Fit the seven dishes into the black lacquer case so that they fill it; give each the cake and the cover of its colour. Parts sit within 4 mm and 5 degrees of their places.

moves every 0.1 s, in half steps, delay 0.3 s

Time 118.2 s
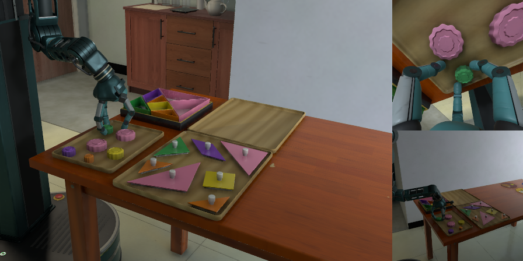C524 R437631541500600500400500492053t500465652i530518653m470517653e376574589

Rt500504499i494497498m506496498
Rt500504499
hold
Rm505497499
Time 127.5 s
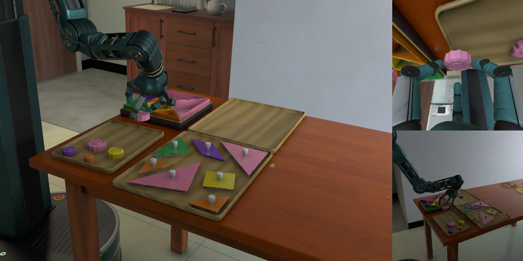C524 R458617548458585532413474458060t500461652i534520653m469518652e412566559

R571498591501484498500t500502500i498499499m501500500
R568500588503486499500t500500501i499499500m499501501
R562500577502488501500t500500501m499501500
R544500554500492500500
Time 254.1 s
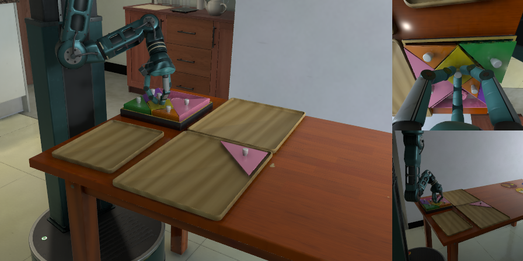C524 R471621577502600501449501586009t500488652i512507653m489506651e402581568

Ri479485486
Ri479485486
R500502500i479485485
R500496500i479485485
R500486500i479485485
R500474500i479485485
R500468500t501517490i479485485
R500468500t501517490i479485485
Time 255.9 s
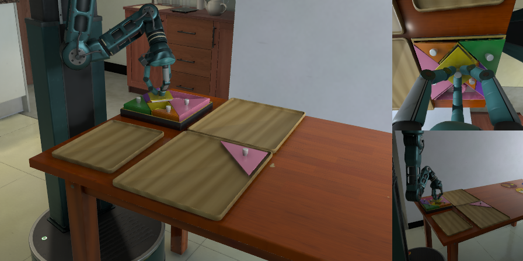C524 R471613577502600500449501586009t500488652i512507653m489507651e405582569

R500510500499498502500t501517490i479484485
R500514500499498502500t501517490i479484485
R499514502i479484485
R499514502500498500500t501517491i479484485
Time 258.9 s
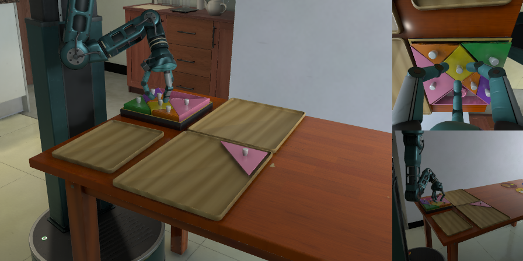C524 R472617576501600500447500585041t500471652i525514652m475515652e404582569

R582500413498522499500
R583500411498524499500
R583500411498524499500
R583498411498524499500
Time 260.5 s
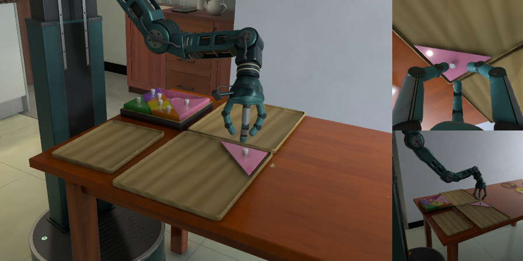C524 R535618506500600500506500600042t500471652i525515652m474515652e475563553

hold
hold
hold
hold
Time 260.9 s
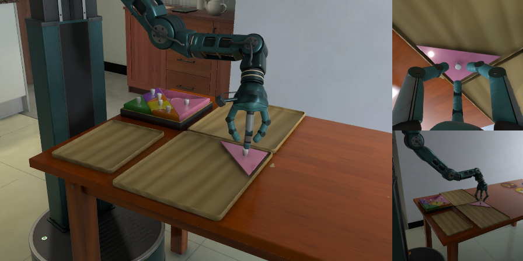C524 R537621505500600500508500600042t500471652i525515652m474515652e479559551

R500504500t500503500i499499500m502499500
R500508500t500505500i497498500m504498500
R502516501t500505500
R502524501t500505500i497498500m504498500
R500528500t500505500i497498500m504498500
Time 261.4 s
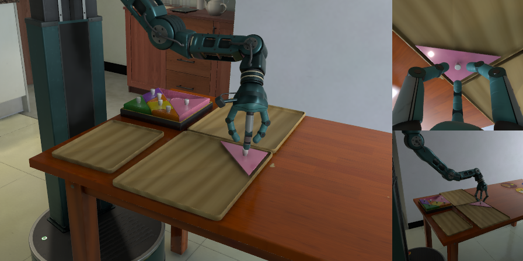C524 R537622505500600500508500600040t500472652i525514652m475514652e478560551

R500528500t500505500i497498500
R500520500t500505500i497498500m504498500
R500510500t500505500i497498500m504498500
Rt500505500i497498500
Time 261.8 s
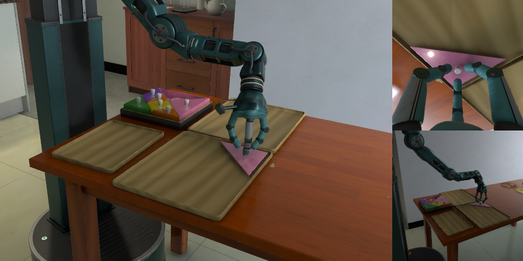C524 R537626505500600500508500600031t500478652i522513652m479512652e479559551

Rt500505500i497498500m504498500
R500500500t500505500i497498500m504498500
Rt500501500i496498500m504498500
Rm504498500
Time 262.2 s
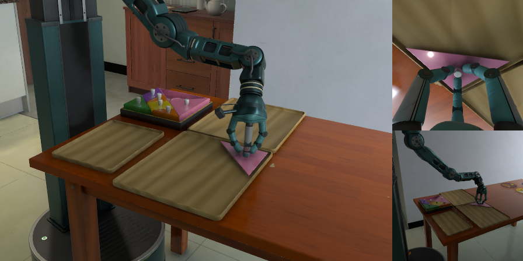C524 R537629505500600500508500600021t500484652i518511652m483510652e480558550

Ri496498500m504498500
Rt500501500i499500500m501500500
Rt500508496i492495495m508495495
Rt500514493i484491490m516491490
R500492500t500517490i479488486m521488485e500492500
R500478500t500516491m520489486e500478500
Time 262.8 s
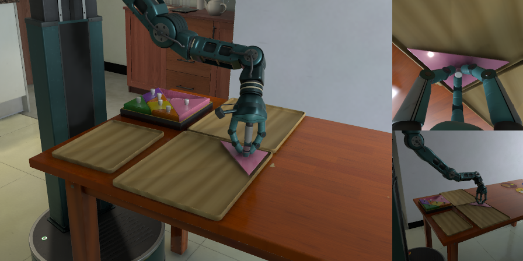C524 R537629505500600500508500600013t500486653i515508653m487507653e480558550

R501462498e501464498
R500450500t500515492m519489487e498460499
R500440500e497460501
R499448502e498460499
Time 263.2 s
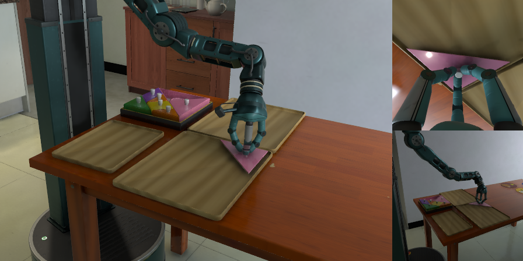C524 R537628505500600500508500600009t500489651i514508652m489506651e480556550

R500452500e500458500
R498458499e500458500
R500458500e501458498
R498458499e500458500
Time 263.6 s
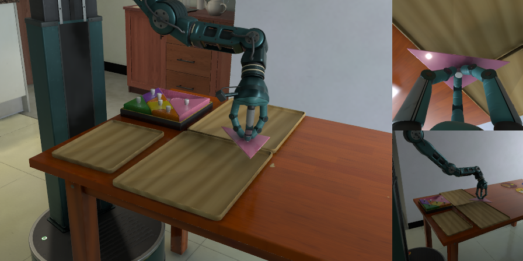C524 R537618505500600500508500600009t500489651i514508652m489506651e479548551

R500456500e500458500
R500458500e500458500
R499458502e500458500
R500464500e503454499
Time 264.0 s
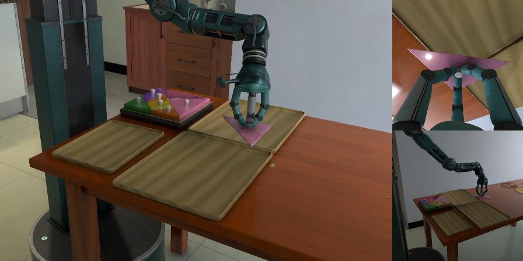C524 R537608505500600500508500600009t500489651i514508652m489506651e479539550

R500478500i479489487m519490488e503466499
Ri479489487m519490488e501486498
Ri479489487m519490488
Ri479489487m520490488
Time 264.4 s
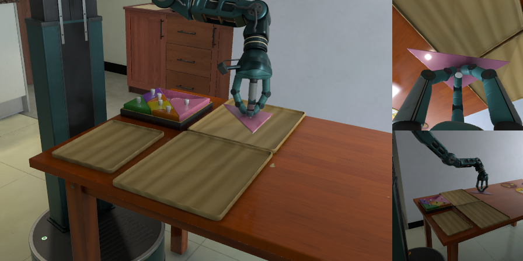C524 R537599505500600500508500600009t500489651i514508652m489506651e479529550

Ri479489487m520490488
Ri479489487m520490487
R499498504500502500500i479489487m520491487
R497498508501506498500i479489487m520491487
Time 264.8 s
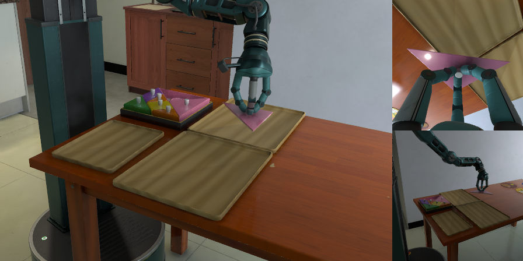C524 R537599505500600500508500600009t500489651i514508652m489506651e480527550

R496502524501516498500i479489487m520491487
R494506547500530500500i479489487m520491487
R491512571500544500500i479489487m520491487
R492516588502556501500i479489487m520491487
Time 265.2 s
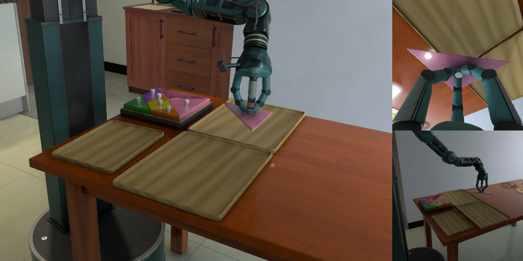C524 R537599506500600500510500600009t500489651i514508652m489506652e479528551

R490518598502562501500i479489487m520491487
R490516598503564499500i479489487m520491487
R488516600503564499500i479490487m520491487
R488516598502564501500i479490487m520491487
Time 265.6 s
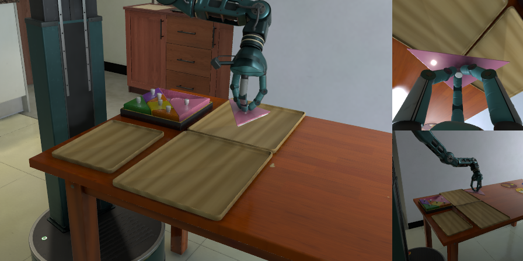C524 R535602520501600500539500592009t500489651i514508652m489506652e481529557

R488516598502566501500i479490487m520491487
R488514598503566499500i479490487m520491487
R488514598504566499500i479490487m520492487
R488514598504566501500i479490487m520492487
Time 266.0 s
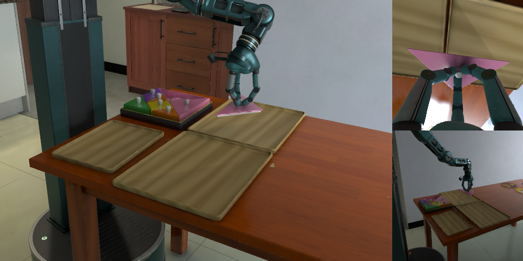C524 R533606541502600500577499564009t500489651i514508652m489506652e484527565

R488512598504566501500i479490487m520492487
R488514598504566501500i478490487m520492488
R485512596504568501500i478490487m520492488
R481510595502568501500i478490487m520492488
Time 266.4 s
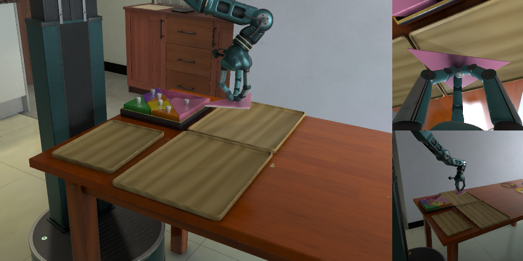C524 R531609560502600500597498526009t500489651i514508652m489506651e487526571

R470508591502566501500i478490487m520492488
R456506588502564501500i478490487m520492488
R435502581503558499500i478490487m520492488
R412498568503550499500i478490487m521492488
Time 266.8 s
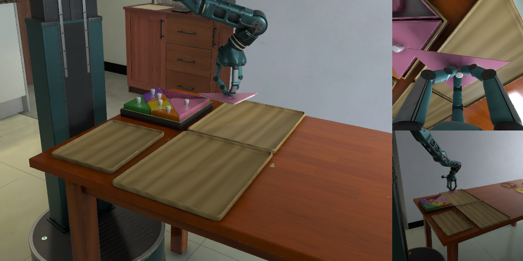C524 R529612580501600500597499476009t500489651i514508652m489506652e483530577

R394498551503538499500i478490487m521492488
R386498534503524499500i478490487m521492487
R387500519502514501500i478490487m521492487
R400504513502508501500i478490487m521493487
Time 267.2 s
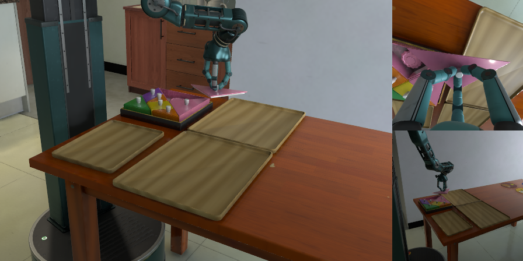C524 R515613600500600499575499434009t500489651i514508652m489506652e463544581

R423510508502504501500i478490487m521493487
R454518505500502500500i478490487m521493487
R480520503i478490487m521493487
R496514501i478491487m521493487
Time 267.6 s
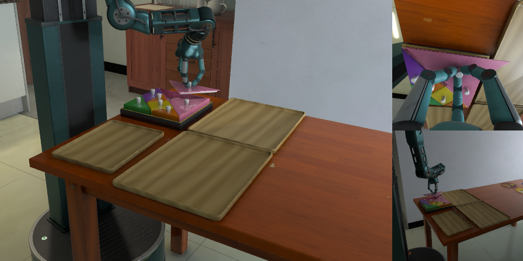C524 R491614606500600500566500425009t500489651i514508652m489506652e438553579

R501506498i478491487m521493487
Ri478491487m521493487
Ri478491487m521493487
Ri478491487m521493487
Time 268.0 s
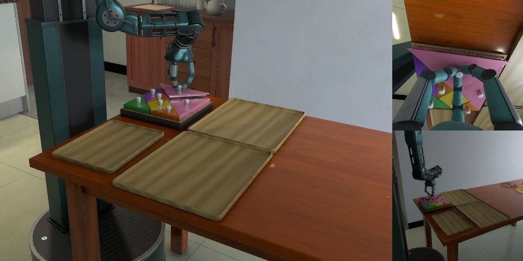C524 R485618607500600500565500424009t500489651i514508652m489506652e432553578

Ri478491487m521493487
Ri478491487m521493487
R499500502i478491487m521493487
R497504501i478491486m521493487
R496510501i478491486m521493487
R496512499i478491486m521493487
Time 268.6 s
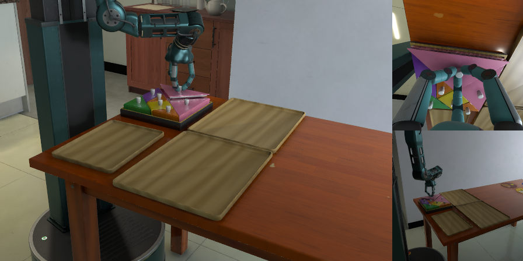C524 R485618607500600500565500424009t500489651i514508652m489506652e432553578

R499510496i478491487m521493487
R502508494i478491487m521493487
R501506496i478491486m521493487
Ri478491486m521494487
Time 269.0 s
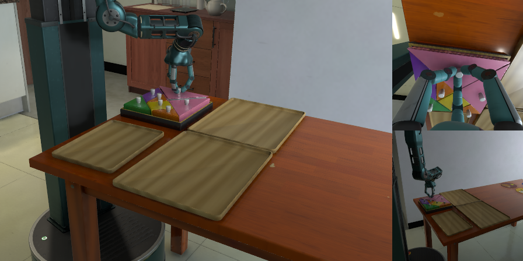C524 R484620607500600500565500424009t500489651i514508651m489506652e432553578

R500500500t500514492i478491486m521494487
Ri478491486m521494487
Ri478491487m521494487
Ri478491487m521494487
R500502500t500508496i487495494m512496494
R500500500t500501500i499499500m501500500
Rt500499500i501500500m499500500
Rt500498500i501501500m499501500
Rt500498499i501501499m499501499
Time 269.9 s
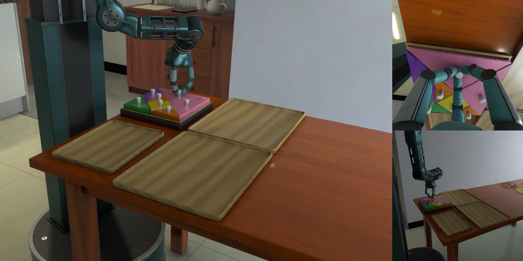C524 R485622606500600500565500424009t500489651i513508651m489506651e432553578

R500498500t500498499i502501499m498501499
R500492500t500490500i507504500m492504500
R500486500t500485501i513507501m488507501
R500476500t500481501i516509501m484509501
R498464499t500484501i514508501m486508501
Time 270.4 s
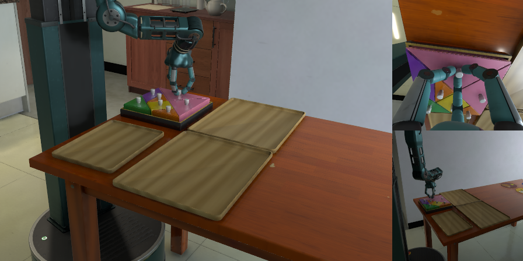C524 R485622606500600500565500424015t500487652i516509652m487508652e432553578

R500460500i508504500
R500470500t500495500i502501500m495503500
R500482500
hold
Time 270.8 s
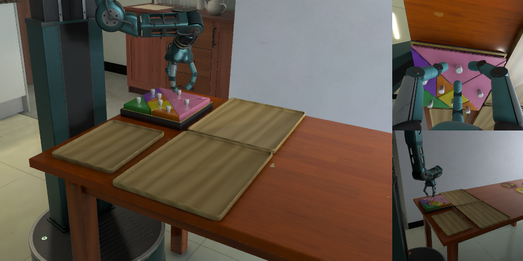C524 R485616606500600500565500424051t500467652i531518652m472516652e432553578

hold
hold
hold
hold
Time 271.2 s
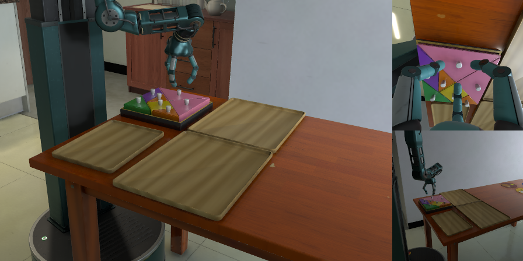C524 R485612606500600500565500424059t500462652i533519652m467519652e432553578

hold
hold
hold
hold
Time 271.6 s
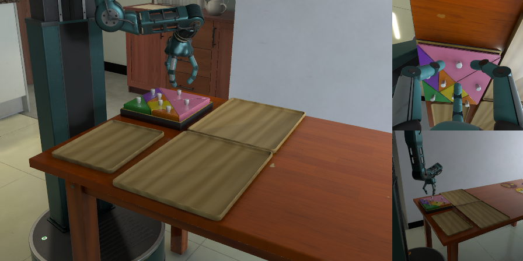C524 R485612606500600500565500424059t500462652i533519652m467519652e432553578

hold
hold
hold
hold
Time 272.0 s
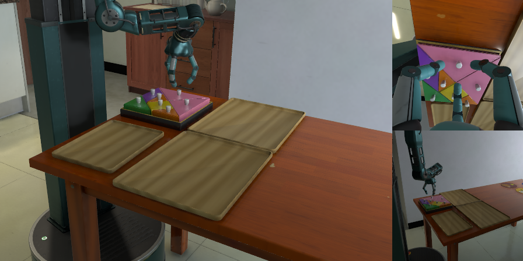C524 R485612606500600500565500424059t500462652i533519652m467519652e432553578

done
